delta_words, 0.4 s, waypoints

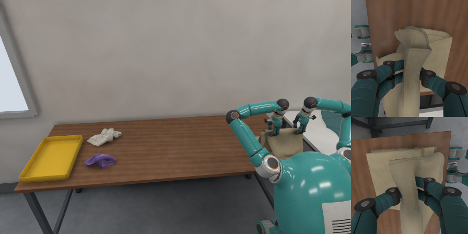R 802 863 1243, -2 99 16, 10 16 -98, 6, tips 0 -11 142, 12 12 146, -12 13 146. L 627 865 1222, -1 99 16, -10 -16 98, 11, tips 0 16 144, 12 -12 145, -12 -12 145. Base. Camera 1877, 0 52 85, 100 0 0

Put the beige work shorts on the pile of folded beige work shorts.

R left 10 down 107 away 120 tipnear 22 tipright 2 close 6t500518490i500482491m500481491 L left 12 down 105 away 120 tipnear 22 tipright 2 close 11t500477488i500518491m500518491 B500500500
